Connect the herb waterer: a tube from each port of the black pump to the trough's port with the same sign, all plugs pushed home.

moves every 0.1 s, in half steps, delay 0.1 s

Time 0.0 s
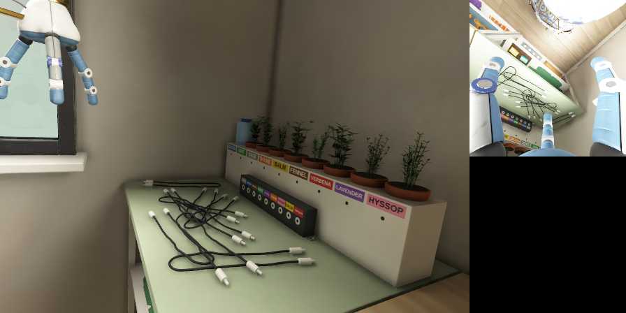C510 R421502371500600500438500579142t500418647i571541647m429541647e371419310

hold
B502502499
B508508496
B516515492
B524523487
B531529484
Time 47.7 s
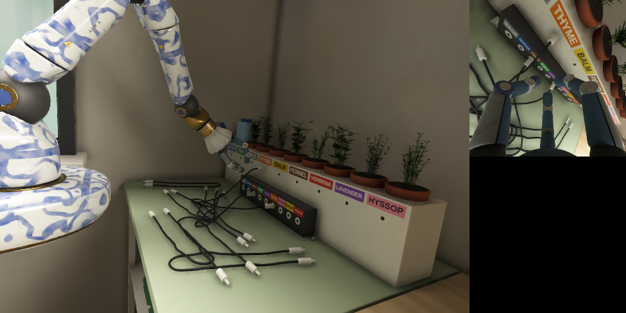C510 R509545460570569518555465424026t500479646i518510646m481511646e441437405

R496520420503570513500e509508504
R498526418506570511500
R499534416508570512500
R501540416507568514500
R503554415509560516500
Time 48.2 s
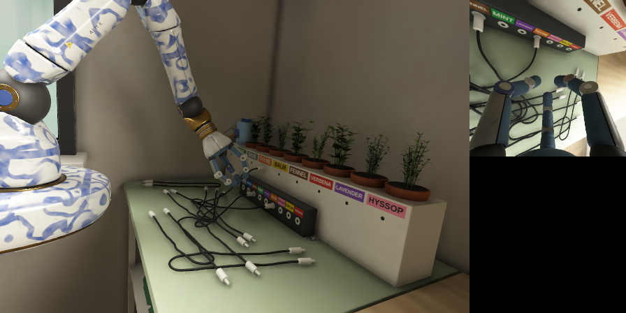C510 R508551437561577480501474404026t500479646i518510646m481511646e443439406

R506564420511550517500
R509566436509534514500
R512562453507520514500
R509546473504510509500
R507528487503502505500
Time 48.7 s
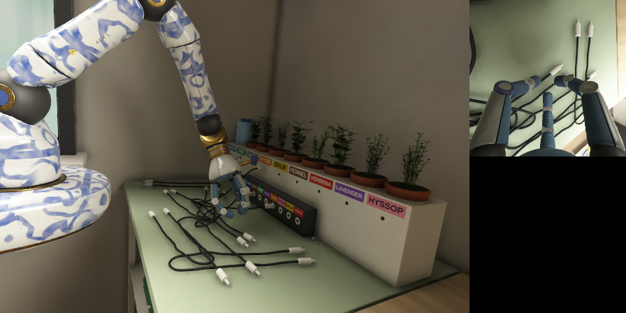C510 R509568417538586466466479408026t500479646i518510646m482511646e454448401

R503512495
hold
R500500500500500500500
hold
hold
R505504497
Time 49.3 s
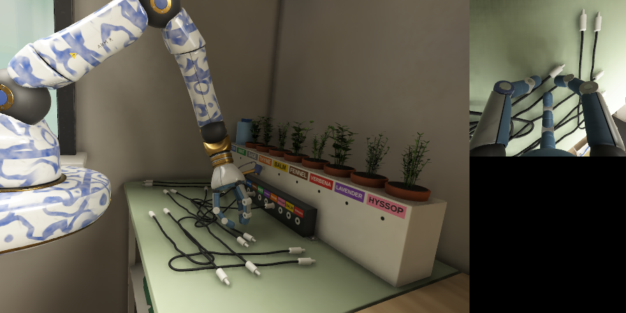C510 R509572415535588467465479409026t500479646i518510646m482511646e457450401

R509510494
R514518491
R514524491
R510520492
R505514495
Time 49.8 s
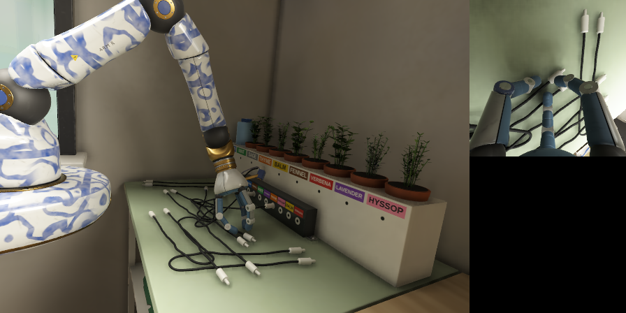C510 R512575414535588467465479409026t500479646i518510646m482511646e459453400

hold
hold
Rt500507500i510506500m508494501
Rt500521498i513507501m514490498
Rt500518498i511506500m511492498
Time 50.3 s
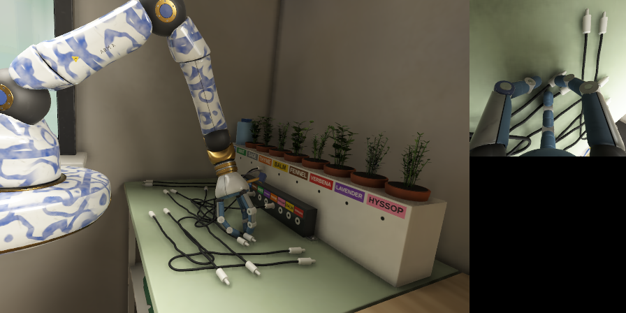C510 R513577413535587467465479409024t500481646i520512646m485510646e460454401

Rt500512498m509494497
Rt500509497m508493497
Rt500512496m509492496
Rt500513495m510492495
Rt500512495m511491495
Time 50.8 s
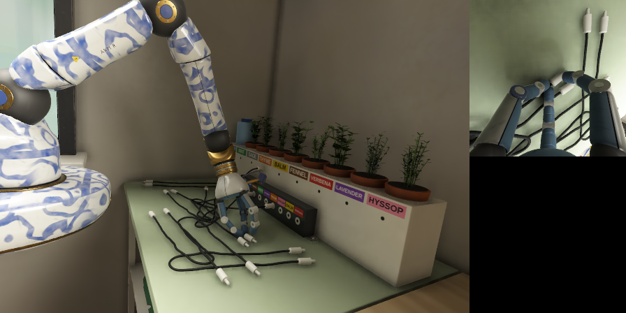C510 R513578413535587467465479409018t500495647i531517646m493507647e460454401

Rm512490495
Rm512490495
hold
hold
hold
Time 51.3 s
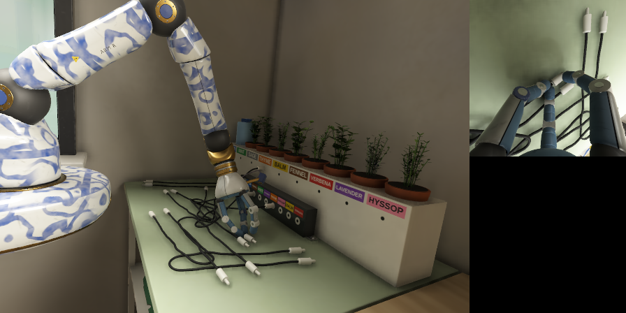C510 R513578413535587467465479409016t500496648i531518646m494507649e460454401

R502484500497496495500
R502466502494490491500
R503454505488476481500
R509452504485460474500e469466514
R513462505488448477500e474470497
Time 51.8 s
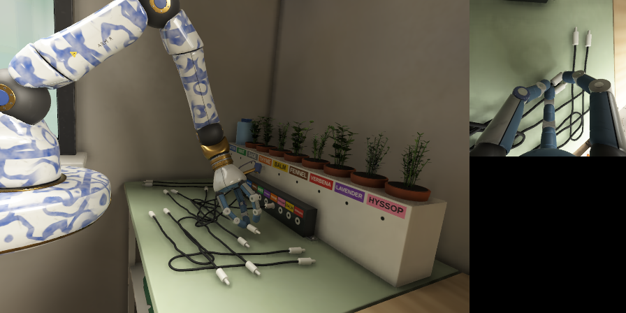C510 R513571413545583466472477407016t500496648i531518646m494507649e456450403

R513476505493442486500e482476480
R513484505493440493500e490482467
R513490505495440495500
R515494507496440497500
R518498510496438499500
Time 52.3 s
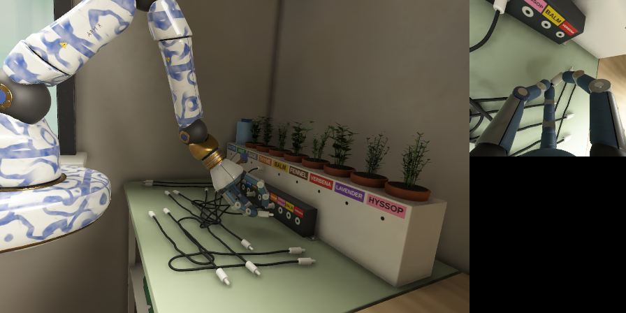C510 R518564416567574495526470408016t500496648i531518646m494507649e452444397

R528502514496436499500
R535508517496436501500
R544520523494446507500
R548528524494462509500
R541526521495478505500
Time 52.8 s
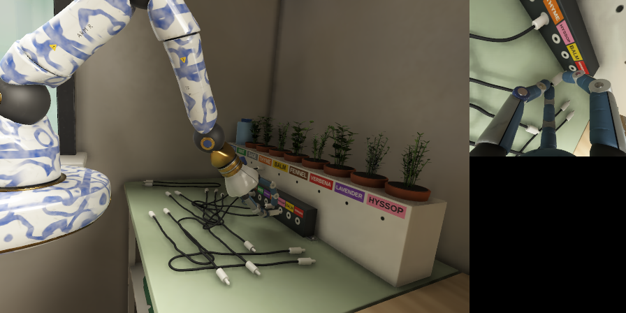C510 R525567422559577524568468434016t500496648i531517646m494507649e456448382

R526518511498490502500
R513508507
hold
hold
hold
hold
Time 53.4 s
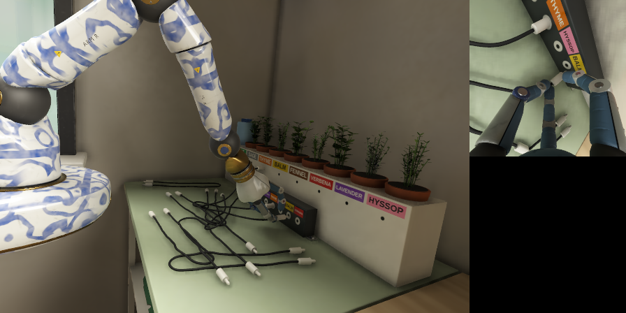C510 R531572425555579528575469442016t500496648i531518646m494507649e461453382

R500500502502496500500
R501500506502490500500
R501500504500490500500
R499500506500492500500
hold
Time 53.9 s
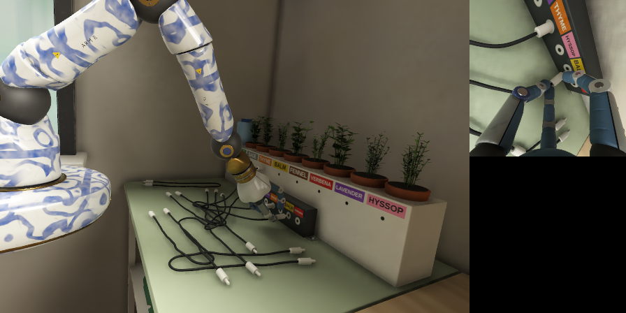C510 R531572426553579532579469446016t500496648i531517646m494507649e461454379

hold
hold
R505502503
R511502506
R513500509
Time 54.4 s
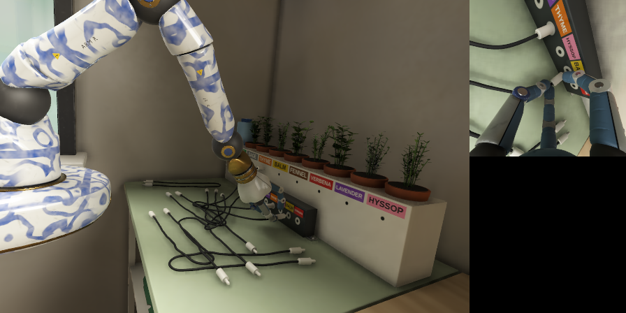C510 R531572427552579533579470447016t500496648i531517646m494507649e462455378

R509500506500500498500
R506502501506502489500
R502502498513504478500
R502502498515504475500
R502504500513504474500
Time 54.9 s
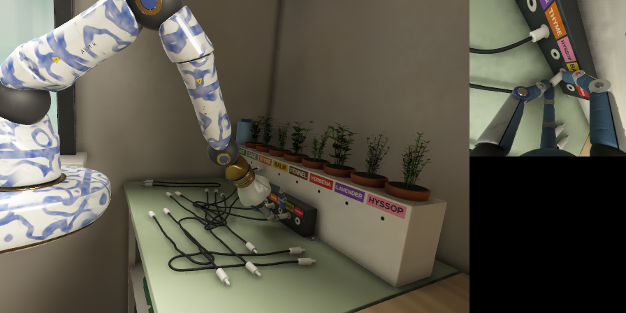C510 R533572428560571536575465444016t500496648i531518646m494507649e463458375

R502502500509504484500
hold
hold
hold
Ri485491500
hold
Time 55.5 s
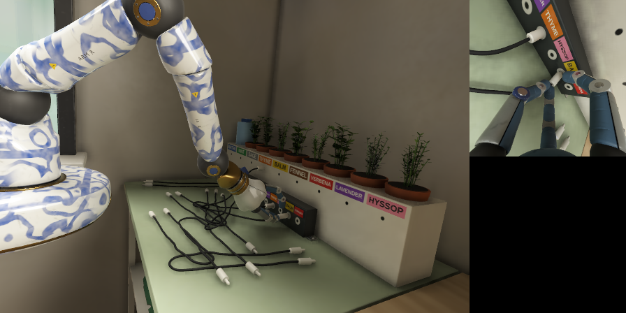C510 R533573428567564539571462440016t500496648i531518646m494507649e465463369

Ri487493500
hold
hold
hold
hold
hold
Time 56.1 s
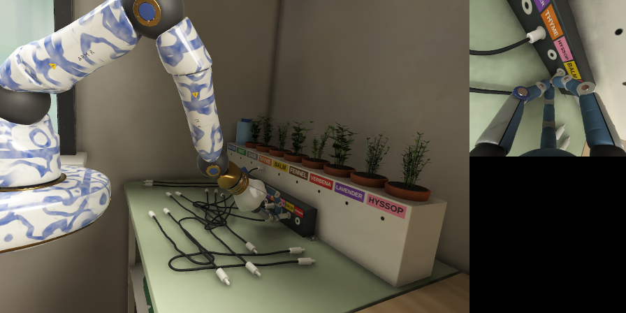C510 R533573428567563539571462440004t500496648i515509647m494507649e465463369

hold
R506498501
R510496502
R517496506
R522496511
R528496512m512491494
R534496513
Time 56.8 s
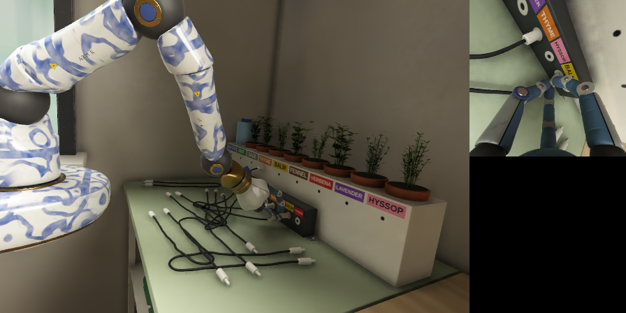C510 R534572429567564538571462440004t500496648i515509647m494506649e466463370

R530498512501498496500
Rt500514494
Rt500516494
R524498511501500496500t500517494
Rt500517493
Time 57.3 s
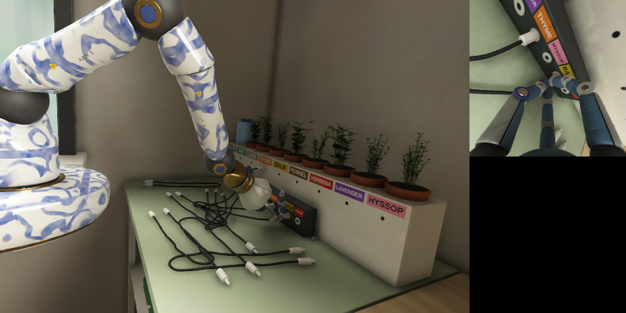C510 R536572429566564539571462441005t500495650i515509647m493504650e466464370

hold
R525500509
R517500508
R507500504
R500500500
R495500497t500516493
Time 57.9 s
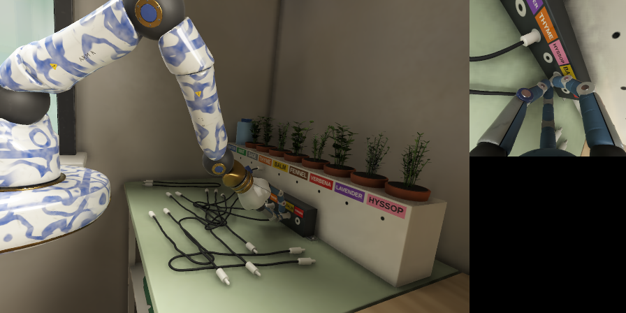C510 R535572429567564539571462441004t500497650i515509647m493506650e466463370

R495500495
hold
hold
Rt500504495i491495500m501496496
Rt500484496i496498500m495499495
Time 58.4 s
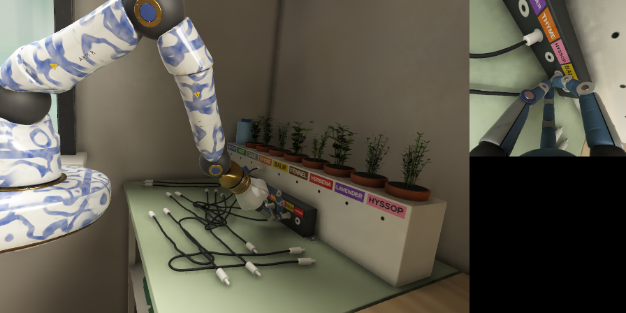C510 R534572429567563539571461441003t500498650i515509647m493507650e466463369

R498500498t500476494i502501500m489502494
Rt500475493i508505499m486504494
Rt500488498m489505499
Rt500500502m496503502
Rt500505503m500501503
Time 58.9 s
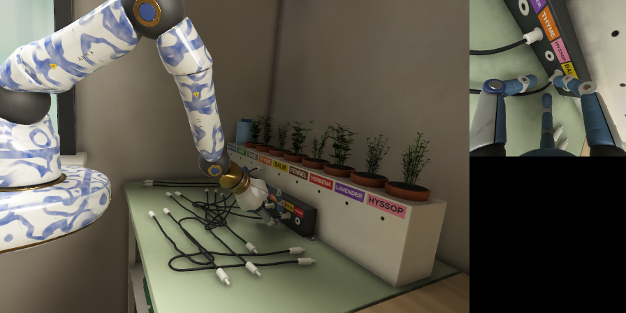C510 R534572428567563539570461441031t500472644i517510646m480511644e465463369

Rt500505502
hold
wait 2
R498498498
R495496497
R486492491497504504500
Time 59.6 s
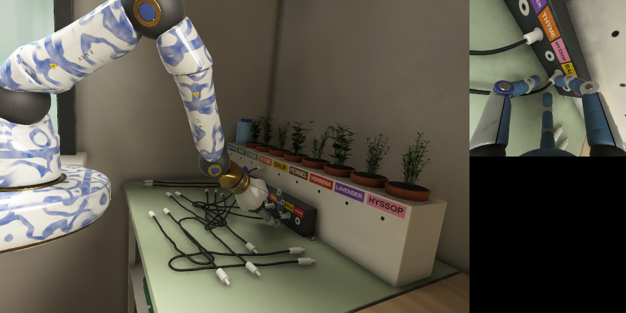C510 R533572428567563539571461441028t500478647i519511646m480511646e465463369

R475486483493508507500
R470476465487520514500
R470470447484532517500
R475468440491548516500
R484472440499558514500
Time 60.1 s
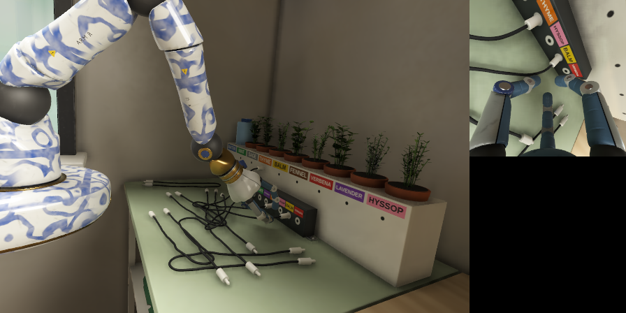C510 R527567420566571524565462434028t500478647i519511646m480511646e458450377

R487480444502564509500
R484484448503566505500
R481488453505564505500e480486547
R481490455505564503500
R475494452506566501500
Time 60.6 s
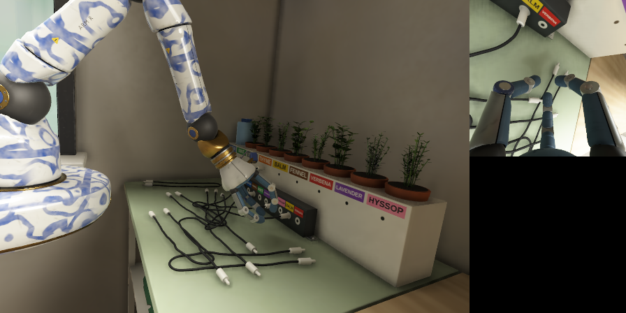C510 R523561404564576488520468407028t500478647i519511646m480511646e450441392

R469500451507568504500
R458512445511568506500
R453524439514562511500
R464538446515544517500
R480546457516526520500
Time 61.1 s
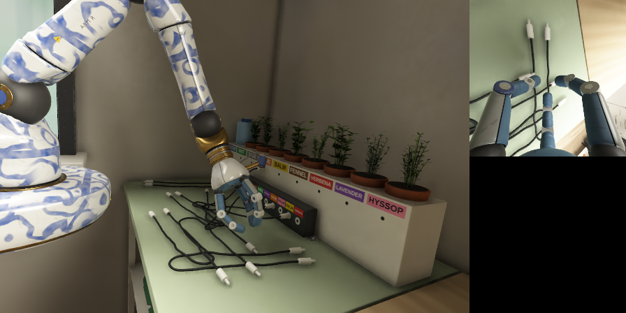C510 R514562390547580463469476408028t500478647i519511646m480511646e449441395

R495540473513512515500
R501528486507504507500
R501514494
R500504498
hold
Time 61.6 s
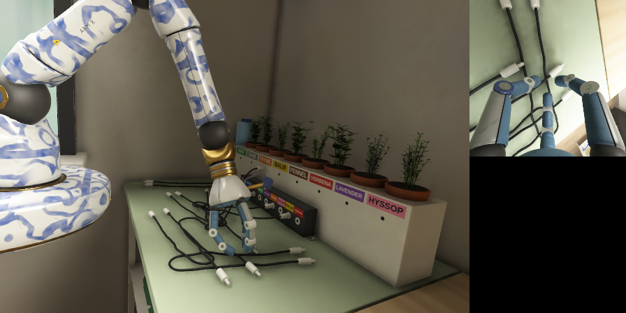C510 R510572382531588464455480413028t500478647i519511646m480511646e454445390

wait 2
R503500496
R508500491
R513500486502498502500
R516500483
R517500479
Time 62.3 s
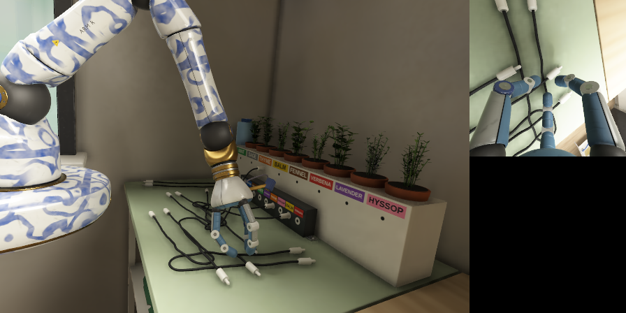C510 R512572380530589465456480412028t500478647i519511646m480511646e454445388

R517500479
R513508484
R510518490
R508522491
R503524496
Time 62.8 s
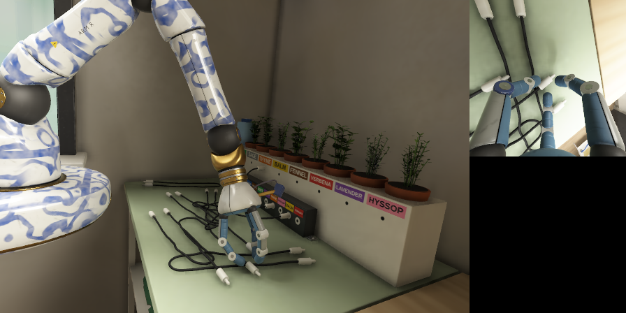C510 R515574375530589465456480412028t500478647i519511646m480511646e457448386

R494516507
R489508516
R484508519m499500501
R484506519t500497501
R489504514t500495502m496500502
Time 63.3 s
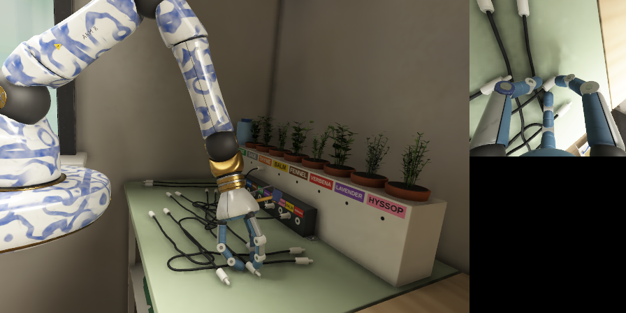C510 R514577377530589465456481412024t500481645i519511646m484511645e458450388

hold
Rt500494503m495499502
Rt500493503m494499502
R497506504
Rt500492502m493500502
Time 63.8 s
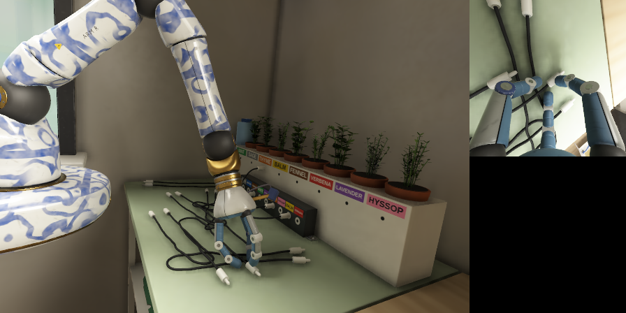C510 R513577378530589465456480412024t500481646i519511646m484511646e458449389

hold
R500504502t500492502m492500502
R500502502t500492503
Rt500492503m492500502
hold
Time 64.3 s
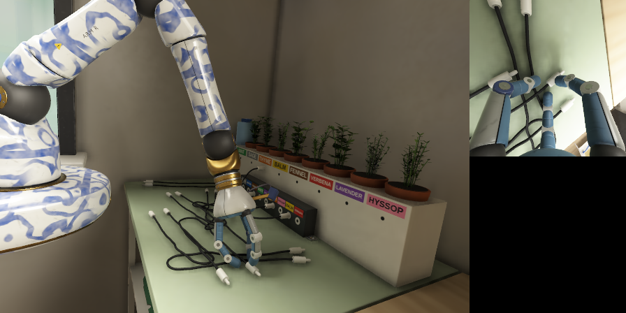C510 R513577379530589465456480412027t500478646i519511646m482510646e458449389

R500504502m493501502
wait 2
R500504502t500518498i512507500m502499500
Rm516491497
Rm516491497
hold
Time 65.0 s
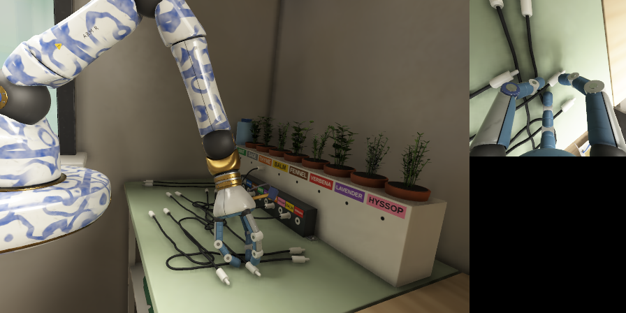C510 R513577379530589465457481412023t500490646i526516646m485509646e458449389

hold
hold
hold
hold
hold
R499482504496498497500
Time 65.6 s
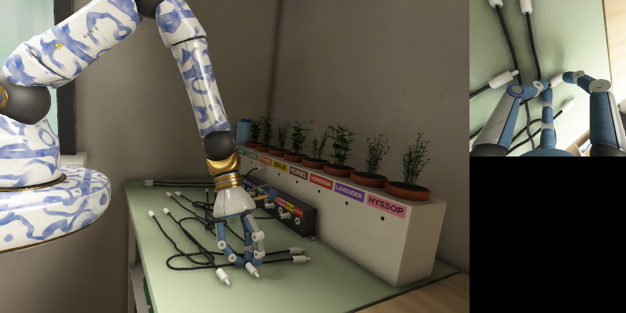C510 R513577379530589465457480412020t500492646i531518646m490505646e458449389

R500462510491492494500
R501446535481482484500e471472533
R502438562474472476500
R503446586476458477500
R502460598483446482500
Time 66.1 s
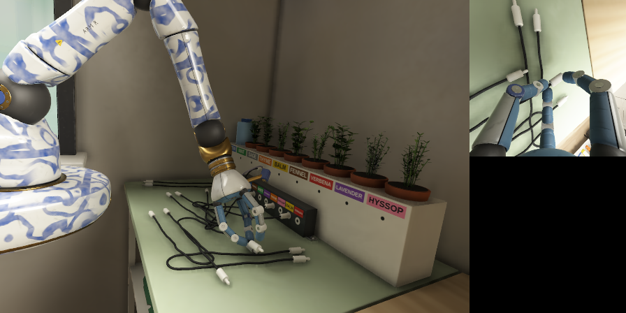C510 R514566386545580460466473410020t500492646i531518646m490505646e452443396

R500474598490438488500
R495482595496432491500
R492490590497430493500
R492498588498430498500
R492502590498430500500
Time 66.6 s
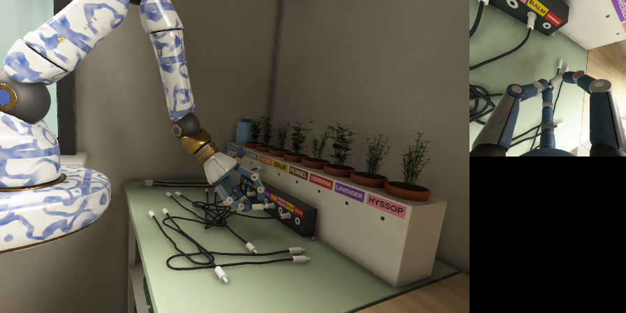C510 R514559413570570488518466408020t500492646i531518646m490505646e446439401

R491508594498432502500
R494518601497434505500
R499528604496442509500
R515536589495458513500
R526542564495472513500
